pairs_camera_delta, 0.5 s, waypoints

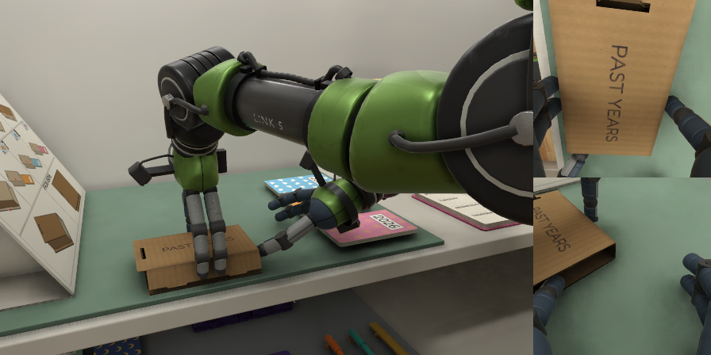R 3 80 657, -81 39 44, 29 -39 87, 118, tips 0 -68 146, 12 67 146, -12 67 146. L -94 92 605, 1 95 31, -35 -29 89, 101, tips 0 50 146, 12 -67 146, -12 -67 146. Base. Camera 300, -2 -96 -29

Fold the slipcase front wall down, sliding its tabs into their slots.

R: position x=+2 y=+13 z=+3 rotation rx=+2.5 ry=+0.5 rz=-2.0 grip=+1 thumb thumb_x=+0 thumb_y=+0 thumb_z=-1 index index_x=+0 index_y=+0 index_z=+0 middle middle_x=+0 middle_y=+0 middle_z=+0 | L: position x=-2 y=-2 z=+3 rotation rx=+0.4 ry=+0.0 rz=+0.2 grip=-15 thumb thumb_x=+0 thumb_y=-1 thumb_z=+0 index index_x=+0 index_y=+7 index_z=+2 middle middle_x=+0 middle_y=+10 middle_z=+2 | base forward=+0 left=+0 turn_left=+0.0
